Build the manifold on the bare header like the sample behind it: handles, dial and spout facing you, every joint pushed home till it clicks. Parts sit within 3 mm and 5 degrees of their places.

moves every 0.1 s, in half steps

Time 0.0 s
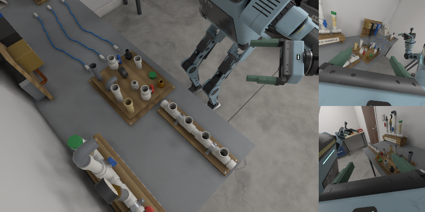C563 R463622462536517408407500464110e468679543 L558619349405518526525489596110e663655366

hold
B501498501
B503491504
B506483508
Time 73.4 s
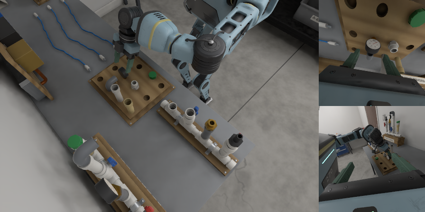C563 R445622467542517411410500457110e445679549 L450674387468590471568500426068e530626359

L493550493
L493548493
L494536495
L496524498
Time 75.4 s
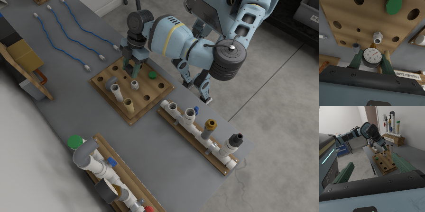C563 R445622467542517411410500457110e445679549 L462666373468590471568500426049e545622350

L573446430
L575450429
L573450430
L573450430
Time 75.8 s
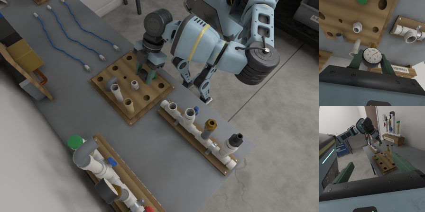C563 R445622467542517411410500457110e445679549 L478655358468590471568500426049e564618343

L573448430
L575450429
Re498500501 L575450429e584488496
L575452429e580490502
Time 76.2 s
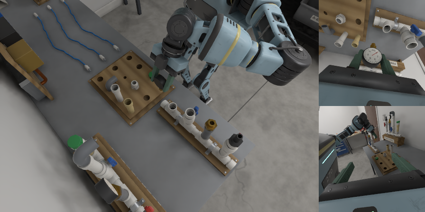C563 R445622467542517411410500457110e445679549 L493644343468590471568500426049e583616341

L575454429e571492506
L576456428
L576460428
L578462427
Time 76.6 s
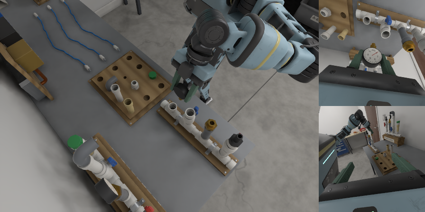C563 R445622467542517411410500457110e445679549 L510635328468590471568500426049e598616343

L578466427
L580478426
L574490432
L553508450
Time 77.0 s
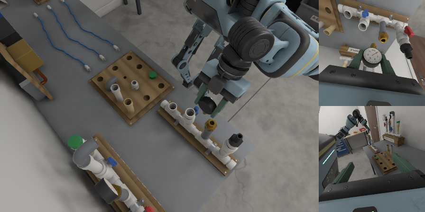C563 R445622467542517411410500457110e445679549 L526630313468590471568500426049e609618346

L529518472
L511516487
L503510498
hold
